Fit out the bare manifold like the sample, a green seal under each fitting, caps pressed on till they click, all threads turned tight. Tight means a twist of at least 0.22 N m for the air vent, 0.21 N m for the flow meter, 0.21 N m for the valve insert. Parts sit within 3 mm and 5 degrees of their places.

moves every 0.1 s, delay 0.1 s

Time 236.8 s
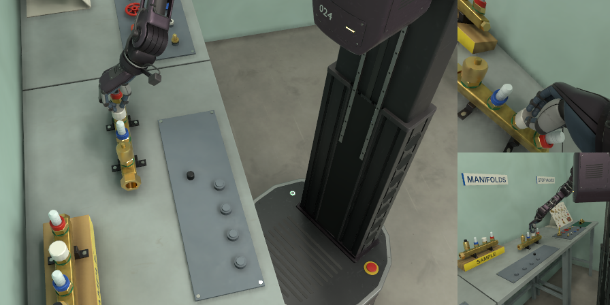C553 R436749468499600500403499475007t512531604i520551605m505550605r492533555l482533550e474669529

R498505500t502471501i501526500m500522501
R500502500t502470500i500511499m500517500
R504499500i499495500m500500499
Rt499503500i499491501m500493500
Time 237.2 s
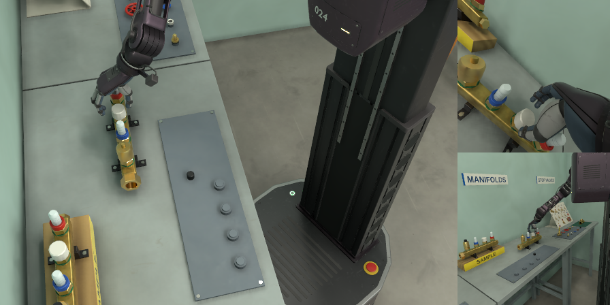C553 R435750469501600501403501475054t514507605i521574605m506572605r492533555l482533550e474669530

Rt499512500i499493500
Rt499513501m500496500
R500501499
R500506499
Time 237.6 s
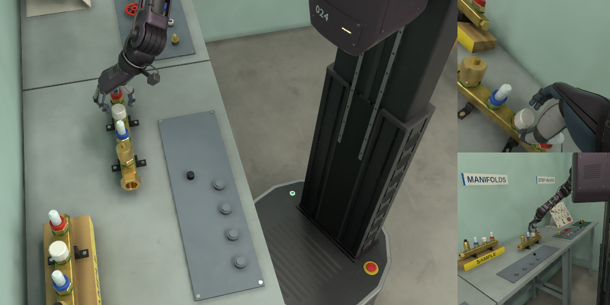C553 R435749469500600501403500475041t513511604i520565605m506565605r492533555l482533550e474669530

R501511499
R501511499
R500507500500500500500
R501504499
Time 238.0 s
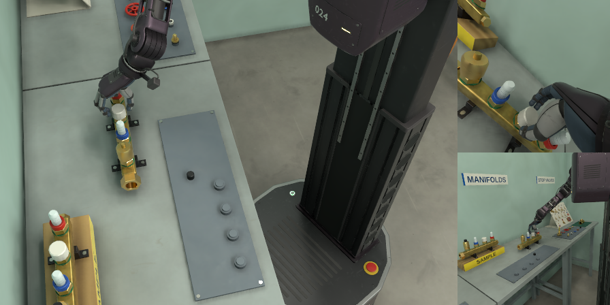C553 R435753468500600501403500475038t513514605i520564605m505564605r492533555l482533550e474671528

hold
hold
R501499500
Rt500505499i500496500m500495500
hold
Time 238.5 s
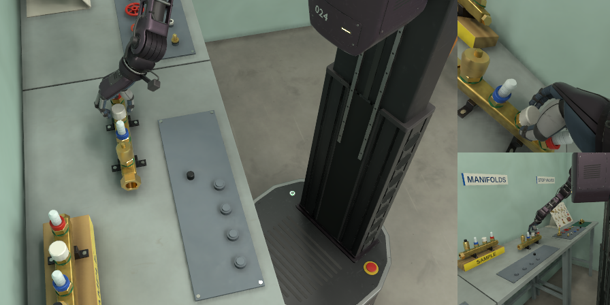C553 R435753468500600500403500475036t513515605i520563605m505563605r492533555l482533550e474671528

Ri500496500m500495500
Rt500504500i500496500m500495500
Rt500498500i500496500m499500500
Ri500496500m500501500
Rt500504499i500499500m500497499
Rt500510498i500497499m500494498r500501498l500500499
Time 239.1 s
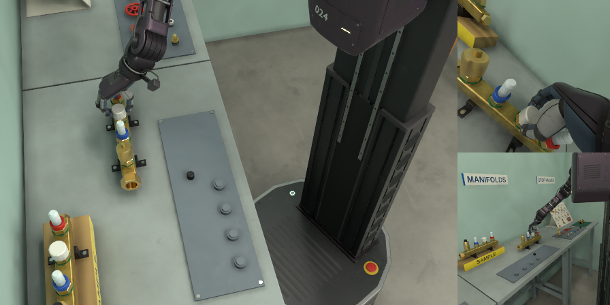C553 R435753468500600500403500475028t513518604i520558605m505559605r492533555l482533550e474671528

Rt500509499r500500497l500500498
R501499499t500509499i499496499l501500498
R501498499t501509498m500494498r500500498l501500498
Rt501510498i499495499r500500498l501500498
R501497500t501511498m500493498r500500498
Ri500494499r500500498l500500498
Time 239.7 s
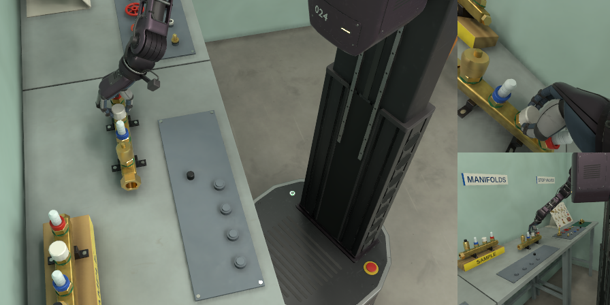C553 R435753468500600500403500475027t513519604i520558605m505559605r492534551l483533546e474671529

Rt501512498r500500498
Rt500514497i499493499m500492498r500500498l500500498
R501498499i499493498r499501498
Rt500512497i499494498m500493498
Rt500504499i500498499m500498499r500500501l500500501
R501498499500501500500t500499500i500501500m500501500
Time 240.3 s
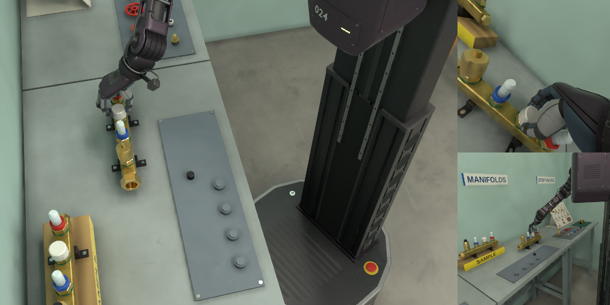C553 R435753468500600500403500475026t513519605i520558605m505559606r492534548l482533544e474671529

Rt500498500i500502500m500502500
R501497499500499500500
R501491500
R504484498500499501500
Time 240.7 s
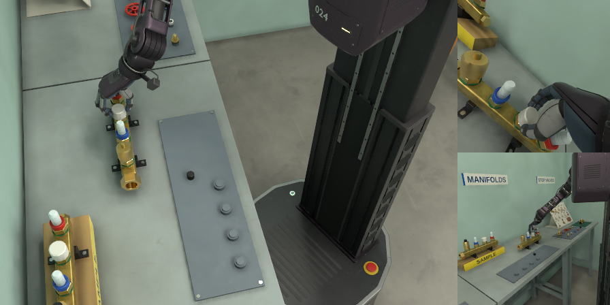C553 R435752468500600500403500475031t513517605i520559605m505561606r492534549l482533545e474671529

R512476492499497505500
R522473485498495510500t500501500i500501500r500500502l500500501
R536486477495493520500l500499502
R547502469491491526500
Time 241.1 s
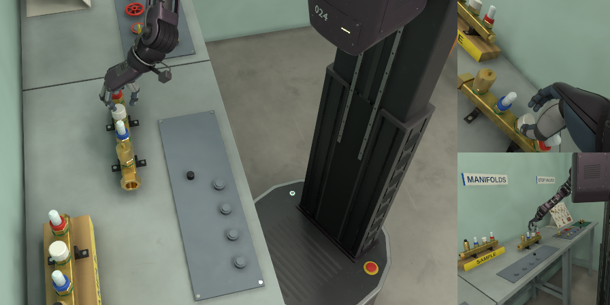C553 R441742464489599498405489470031t513517605i520560605m505561606r492534550l482533546e474668531

R552514464490489521500r500500502l501499502e513541485
R551522464493489509500e511539480
R547529464501490494500r500500502e506531475
R543532465508490482500l500500501e500523471
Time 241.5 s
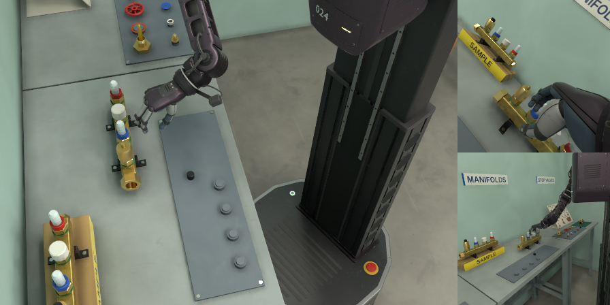C553 R463751448472595485415468457030t513518605i520561605m505561606r492533553l483532548e480686523

R536529469512491479500r500500502
R530525474512493482500
R522519481509495488500l500501501
R515514488505496493500r499500501
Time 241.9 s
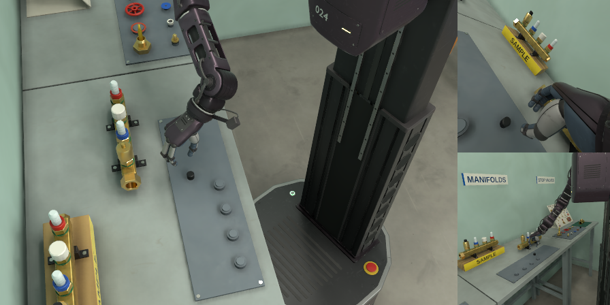C553 R476761438496600498416495447030t513518605i520561605m505561606r492533555l482532549e479691514

R509509493
R504505497500499499500l500500501
R502502499
hold
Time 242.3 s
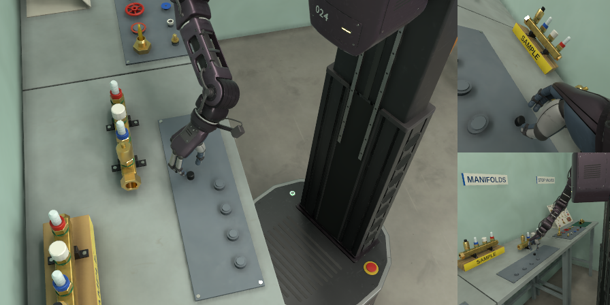C553 R479764436500600500417500444030t513518605i520561605m505561606r491533555l482533550e480694509

hold
R502504499
R503509499
R503514499
R502516499
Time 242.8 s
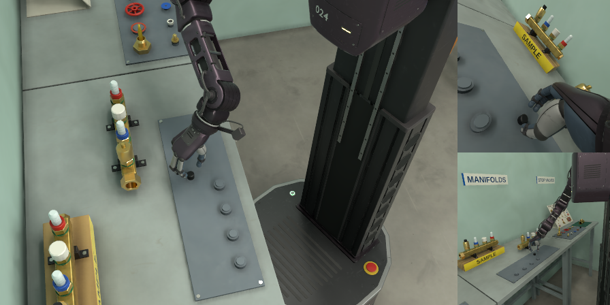C553 R480767436500600500417500444030t513518605i520561605m505561606r491533555l482533550e480695509

R501515499
R501511499
R501506499e499500497
R501503500
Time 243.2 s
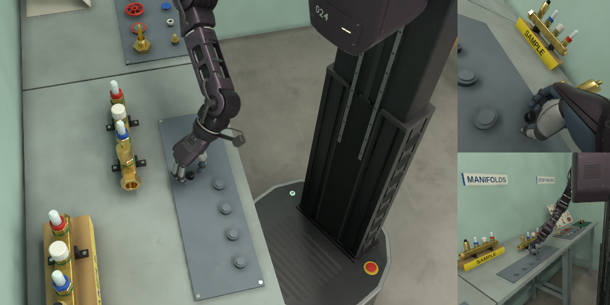C553 R480773436500600500417500444030t513518605i520561605m505561606r491533555l482533550e483698508

R500501499
hold
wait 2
Rt500505500i500496500m500494500
hold
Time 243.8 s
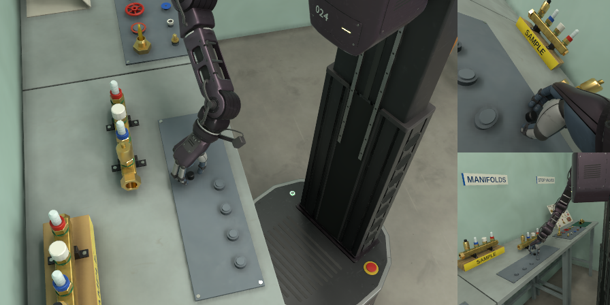C553 R480773436500600500417500444030t513518605i520560605m505561606r491533555l482533550e482698507

Rt500505500i500496500m500494499
Rt500505500i500496500m500494499
Ri500496500m500495500
Rt500504500i500496500m500495500
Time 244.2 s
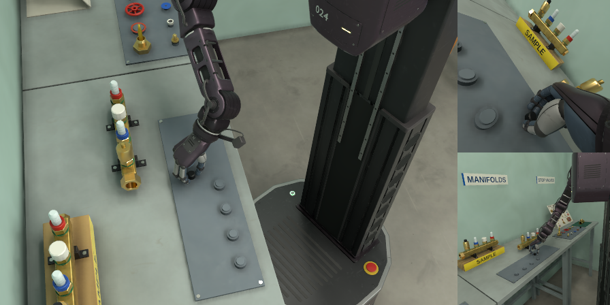C553 R480773436500600500417500444016t513525605i520554605m505552605r491533555l482533550e482698507

Rt499500500i500496500m500501500
Ri500496500
Ri500495500
Ri500495500
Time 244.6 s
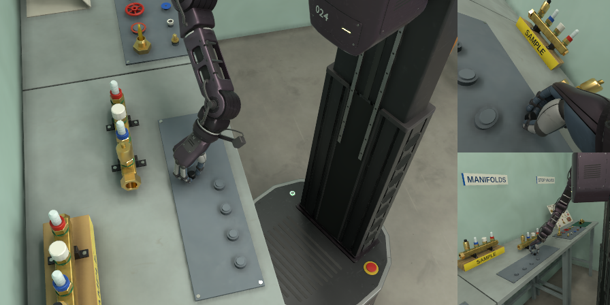C553 R480773436500600500417500444014t512524605i520549605m506553605r491533555l482533550e482698507

Ri500495500
Ri499495500
Rt501504499i499499499m500499499
Rt501509498i499498499m500497499r500501499l500500499
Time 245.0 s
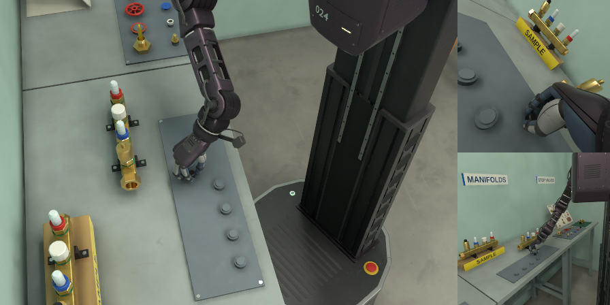C553 R480773436500600500417500444012t512524605i520545606m506553605r491533555l482533550e482698507

Rt501509498i499498499m500496499r500500497l501500498
hold
Rt500507498i499497498m499494498r500500498l501500498
Rt500508497i499496498m499493497r500500498l501500498
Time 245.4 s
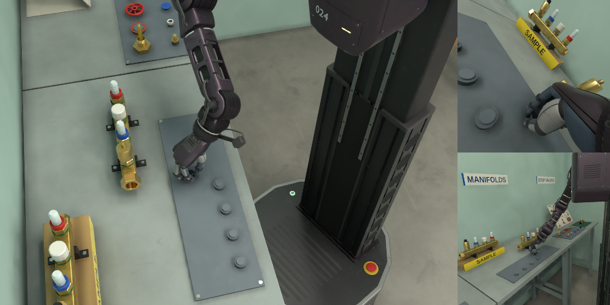C553 R480773436500600500417500444008t513528604i519544605m506553605r491533553l482533548e482698507

Rt500509497r500500498
Ri500498500r500500498l500500498
Rt499504499i500501500m500495498r500500498l500500498
R500498500r500500498
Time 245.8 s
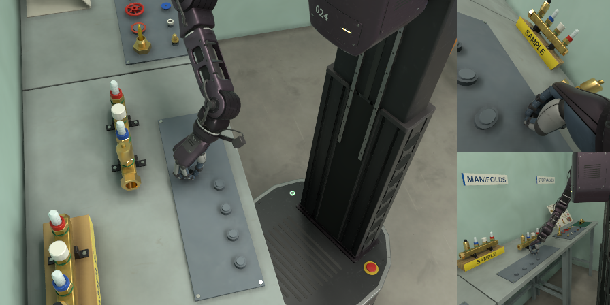C553 R480773436500600500417500444005t513529604i519541604m505552605r492533551l482533546e482698507

R499494500r500501498l500501498
R495488500t499505499
R490483500
R483476500
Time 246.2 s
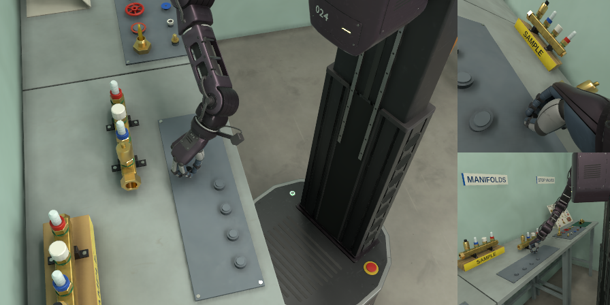C553 R478769436500600500417500444006t513529604i519542603m505552605r492534549l482534544e480695508

R475470500t499506498i500499500m500494498r500501499l500501499
R469465500
R465463500t499507498r500501499
R463462501t501506498i500498500r500501499l500501500e482470508
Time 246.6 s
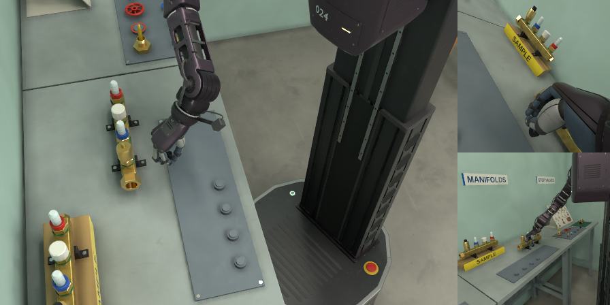C553 R465755436500600500417500444000t512533603i519542604m505547603r492535548l482535543e474686512

R461462501t502507498m500499500
R462466501t501499502i501500501m500499502r500498508l501498507
R466473501
R472482501t500500502m500498502
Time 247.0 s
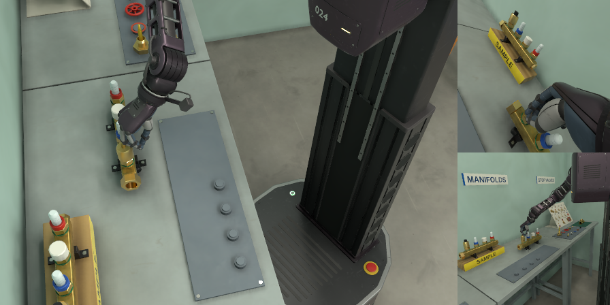C553 R449741437500600500417500444000t513533604i520543605m505546605r492533553l482533548e468675514

R480491500t500503500i500499500m500496500l500500502
R489497500t500503499i500498500m500498499
Rt501509497i499495499m500496498r500501498l500500499
Rt502514495i498492497m500494497r500500497l500500498
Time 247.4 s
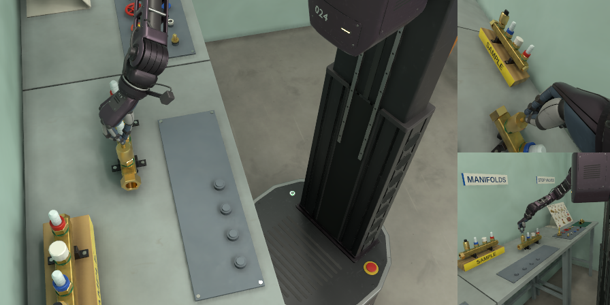C553 R443739437500600500417500444000t512535604i520542606m505543605r492533555l482533550e467673514

Rt501510497i498495498m500496498l501500498
Rt501503499i499498499m500499500r500500498
Rt500501500i500502501m499499499l500500499
Rt500490502i501513503m499493492
Rt500477503i499529503m499489478r500500501
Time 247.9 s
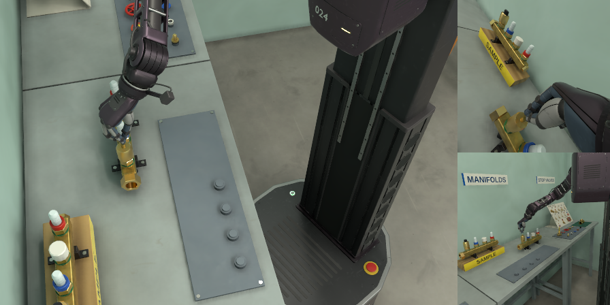C553 R443739437500600500417500444000t513536604i520543606m505543604r492534552l482533547e467673514

Rt499465501i494540499m499492466r500500502l500500501
Rt500465498i493531497m500499470r500500503
Rt500474496i495519495m501503483r500500502l500500501
Ri497509497r500500502l500500501
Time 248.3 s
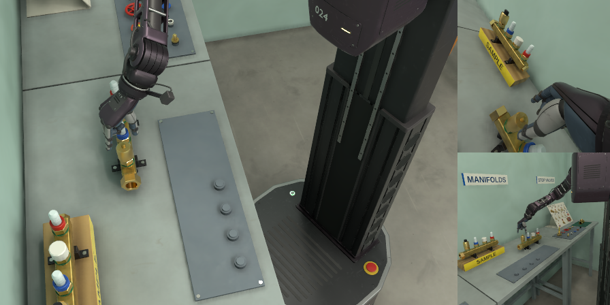C553 R443739437500600500417500444047t512499606i515583606m504534568r492534554l482533548e467673514

Rm501502497l500500502
Rm501502497
hold
Re503505502
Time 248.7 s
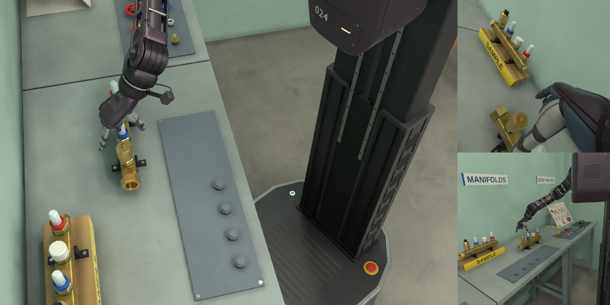C553 R443739437500600500417500444061t512490603i513590604m506537562r492534556l482533550e467673514

R501499499e508514504
Re513521505
Re515523504
Re517525503
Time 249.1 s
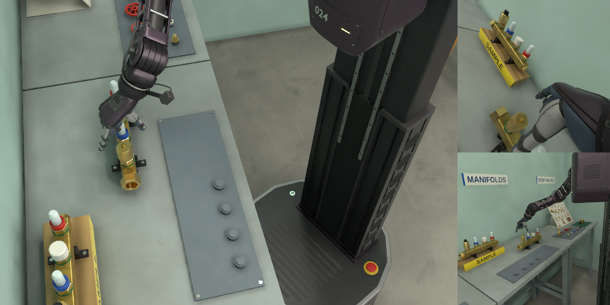C553 R444739437501600500417500444061t512490603i513590604m506537562r492534556l482533550e472681516

Re518526502
Re520527500
Re522528497
Re524529494
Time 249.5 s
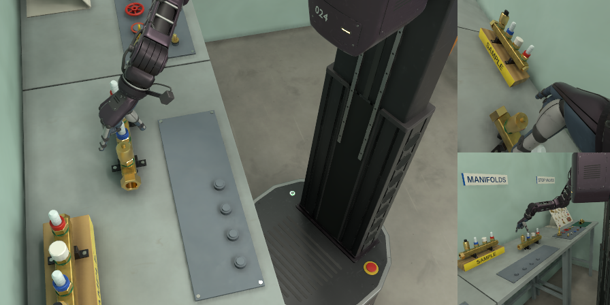C553 R444739437501600500417500444061t512490603i513590604m506537562r492534556l482533550e480692516

Re525529491
R500499499e527529488
Re528528484
Re529527480
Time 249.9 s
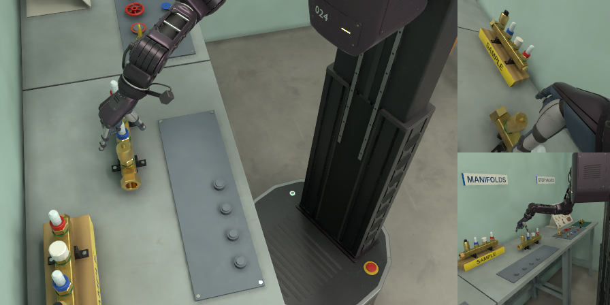C553 R443739437501600500417500444061t512490603i513590604m506537562r492534556l482533550e488701512

Re530525477
R501500500e530523473
Re530520470
Re529517466
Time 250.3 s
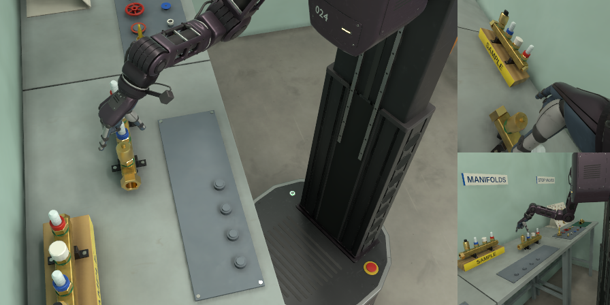C553 R443739437501600500417500444061t512490603i513590604m506537562r492534556l482533550e501712503

Re527513465
R505500500503498503500
R511501501506496505500
R517502503511493508500
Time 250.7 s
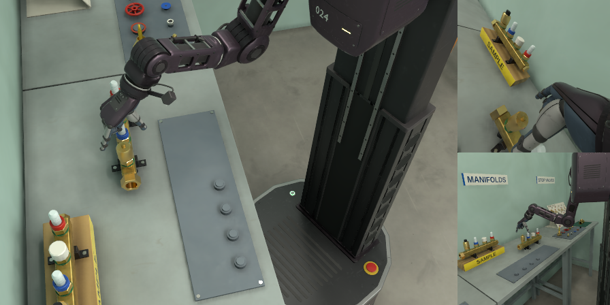C553 R445739437497600504419500442061t512490603i513590604m506537562r492534556l482533550e512717492

R522504504515490512500
R525508504518487515500
R526513505521485517500e521503515
R522518506523484518500
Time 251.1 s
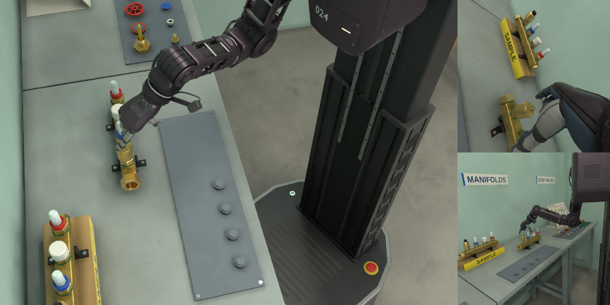C553 R454742440474593526430501428061t512490603i513590604m506537562r492534556l482533550e519719498

R518521506524484519500
R514525507524484519500
R511528506524484519500
R507531505524483519500
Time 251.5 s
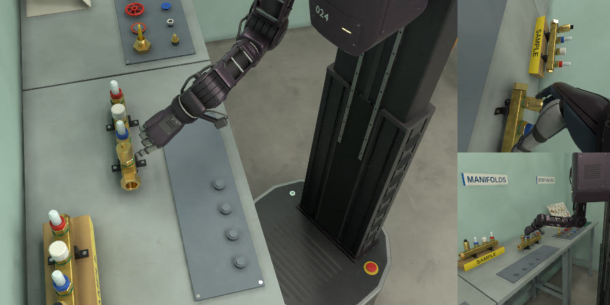C553 R459750444447573543445509417061t512489603i513590604m506537562r492534556l482533550e523719503

R505533504523483518500
R503532503520485516500
R501528502518488514500
R499521501514491511500
